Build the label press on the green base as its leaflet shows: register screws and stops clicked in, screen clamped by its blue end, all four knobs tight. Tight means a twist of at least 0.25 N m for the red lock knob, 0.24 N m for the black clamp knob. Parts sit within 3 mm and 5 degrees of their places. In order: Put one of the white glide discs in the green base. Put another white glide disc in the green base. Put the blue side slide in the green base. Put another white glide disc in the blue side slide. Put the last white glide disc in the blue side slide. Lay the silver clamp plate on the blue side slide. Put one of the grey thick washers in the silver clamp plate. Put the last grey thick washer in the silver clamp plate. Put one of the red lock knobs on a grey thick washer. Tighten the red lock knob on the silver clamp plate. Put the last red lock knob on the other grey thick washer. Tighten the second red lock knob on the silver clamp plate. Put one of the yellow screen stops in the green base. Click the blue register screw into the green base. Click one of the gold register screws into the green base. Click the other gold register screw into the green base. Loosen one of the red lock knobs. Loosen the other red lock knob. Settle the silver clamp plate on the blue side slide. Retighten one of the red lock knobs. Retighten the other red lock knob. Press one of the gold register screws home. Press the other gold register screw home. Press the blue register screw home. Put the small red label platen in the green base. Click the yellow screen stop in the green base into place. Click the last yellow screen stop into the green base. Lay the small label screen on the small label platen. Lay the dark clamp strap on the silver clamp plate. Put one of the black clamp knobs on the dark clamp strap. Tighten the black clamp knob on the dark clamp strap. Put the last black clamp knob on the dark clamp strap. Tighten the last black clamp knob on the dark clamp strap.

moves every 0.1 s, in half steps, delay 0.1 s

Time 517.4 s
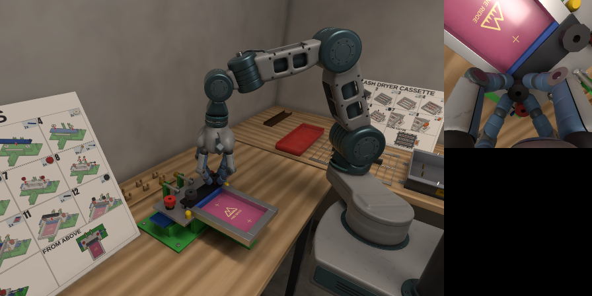C526 R498607421500600500429500571026t500478657i523500657m500523657r478500658e566518426

R500498500500610500500
R500498500500610500500
R500498500500610500500
R500498500502612501500
R502498501500612500500
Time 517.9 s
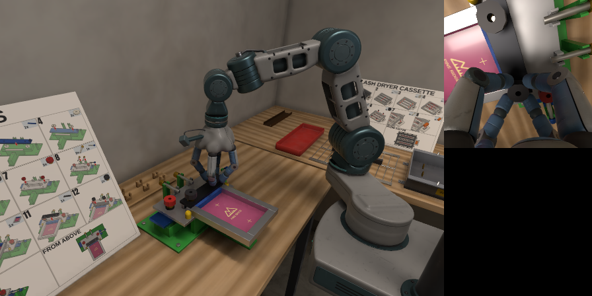C526 R498607421500600500524500597026t500478657i523500657m500523657r478500658e566518426

R502498501500610500500
R502498501500610500500
R502498501500604500500
R502498501500566500500
hold
